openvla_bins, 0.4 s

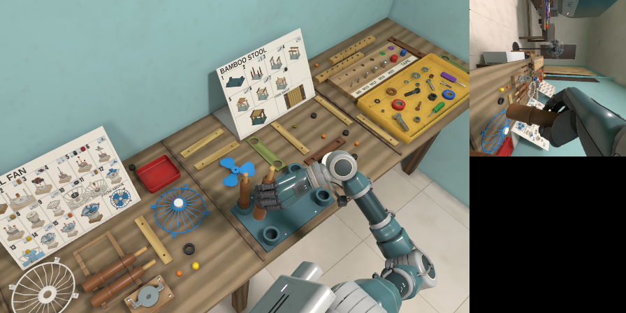R 78 109 1041, -71 9 69, -55 55 -63, 22, tips 15 27 124, 22 66 126, 3 62 125, -13 56 121, -27 60 108. Base. Camera 1181, 0 -61 -80

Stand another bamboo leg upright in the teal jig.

153 166 182 160 107 106 19 128 128 128 128 127 127 128 128 128 128 126 127 128 128 128 128 128 128
